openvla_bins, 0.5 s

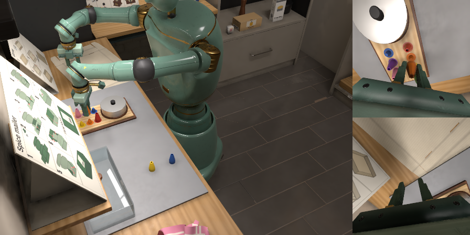R -502 -247 1685, 1 74 67, 100 -6 5, 36. L -393 -28 1505, 1 74 67, -6 67 -74, 25. Base. Camera 1084, 0 -74 -67

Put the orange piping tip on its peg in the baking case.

128 128 128 128 128 128 82 128 149 148 128 128 128 51 128 128 128
